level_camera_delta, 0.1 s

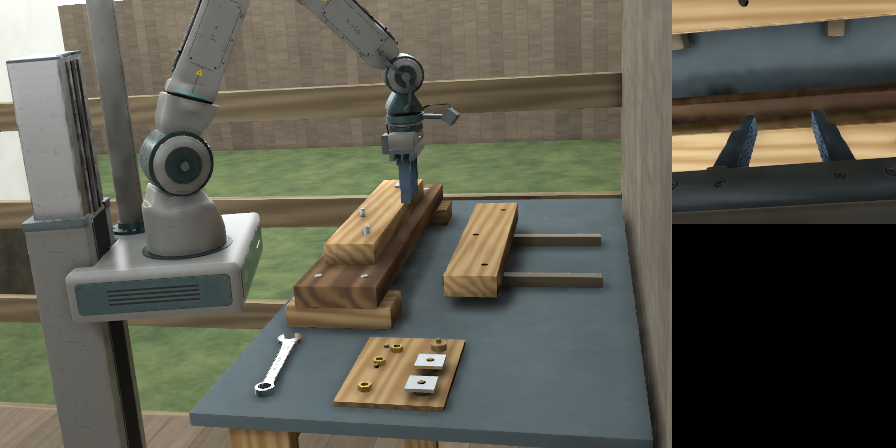R 107 400 1635, 0 100 1, -25 1 -97, 54. Base. Camera 553, -2 27 96, 100 8 0

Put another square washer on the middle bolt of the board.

R498506437500500500500 B500500500
